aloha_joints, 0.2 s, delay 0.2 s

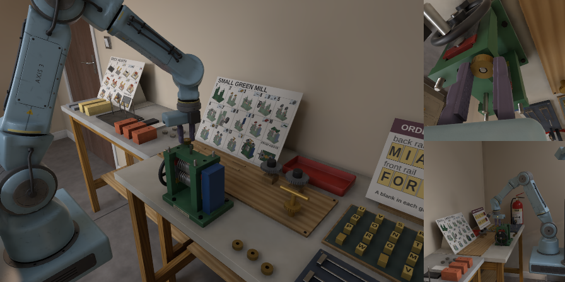R joints -3 18 -20 112 -7 59 69, 481 -92 1033, 0 2 -100, 96 -29 0, 23. Torso joints 517. Base. Camera 0 -670 1369, 64 64 -42, 71 -71 -1
[-0.059, 0.321, -0.348, 1.963, -0.117, 1.035, 1.208, 0.32, 0.517, 0.000, 0.000, 0.000]

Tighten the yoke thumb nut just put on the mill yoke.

[-0.214, 0.342, -0.566, 1.978, -0.029, 1.041, 1.995, 0.20, 0.517, 0.000, 0.000, 0.000]
